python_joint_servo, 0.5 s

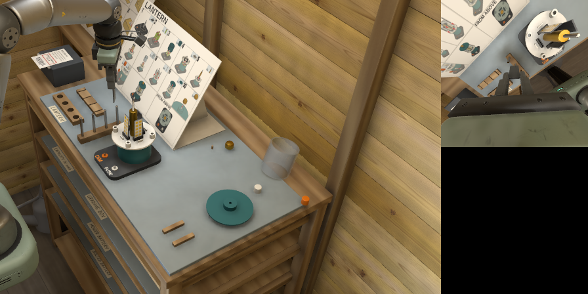R joints -16 15 10 97 -4 68 62, 486 190 200, 2 -1 -100, -59 -81 0, 23. Torso joints 515. Camera -62 -975 1100, 48 58 -66, 81 -58 8
arm.servo_j([-0.271, 0.265, 0.169, 1.692, -0.065, 1.179, 1.084])
arm.gripper.move(0.023)
torso.move(0.515)

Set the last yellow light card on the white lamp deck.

arm.servo_j([-0.245, 0.215, 0.045, 1.756, -0.019, 1.172, 1.554])
arm.gripper.move(0.017)
